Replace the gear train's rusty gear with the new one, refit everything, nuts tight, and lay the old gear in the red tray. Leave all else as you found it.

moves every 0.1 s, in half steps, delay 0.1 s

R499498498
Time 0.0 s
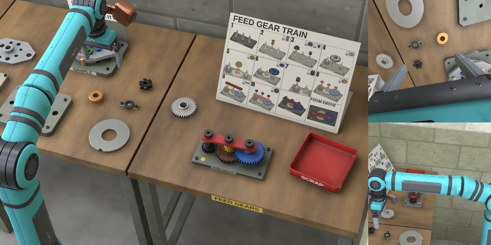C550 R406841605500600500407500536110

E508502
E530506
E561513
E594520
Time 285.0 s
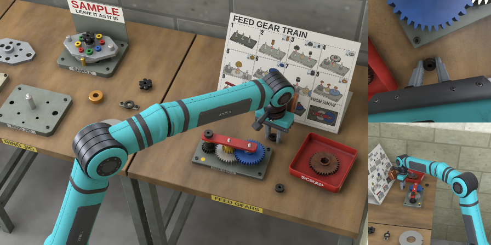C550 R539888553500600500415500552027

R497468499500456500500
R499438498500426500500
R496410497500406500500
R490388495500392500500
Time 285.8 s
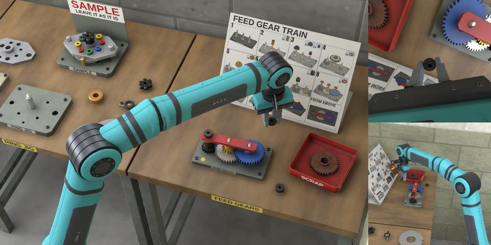C550 R536864552500600500406500467027

R381476451500388500500
R381490451499388502500
R388498455499388501500
R408508463498388501500
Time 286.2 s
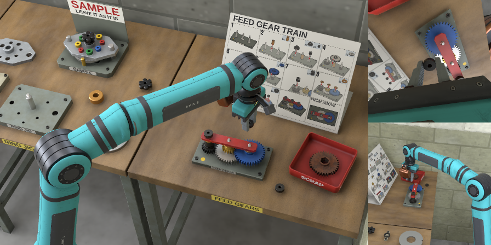C550 R517858544501600500447501415027

R433520473498390501500
R462530486500404500500
R484532493500424502500
R494522497500454502500
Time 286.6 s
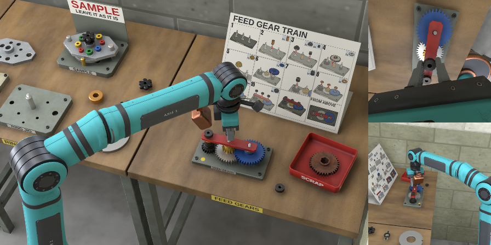C550 R504862539501600500510500400027

R498508500500478500500
R496500499
hold
hold
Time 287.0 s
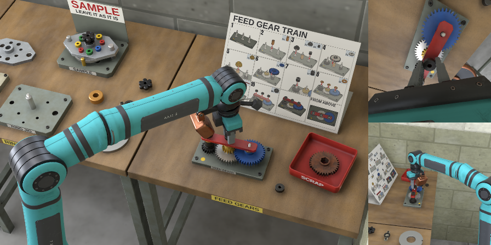C550 R504865538500600500530500405027

hold
R498498499
R497498501
R497502501
R498504499
R498506499
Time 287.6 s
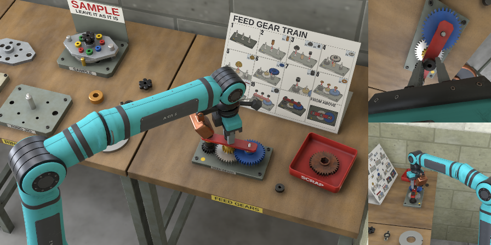C550 R504865539500600500530500405027

R498506499
R496504499
R498496499
hold
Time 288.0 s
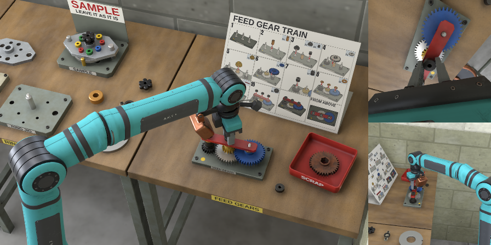C550 R504866539500600500530500405027

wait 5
R498498499500508500500
R498498499500546500500
R498498499500590500500
R498498500500622500500
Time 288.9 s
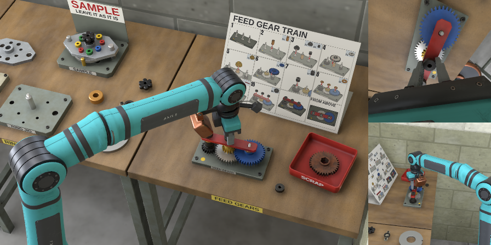C550 R504866539500600500515500401027

R498498498500634500500
R498498498500638500500
R497498499500640500500
R497498499500640500500
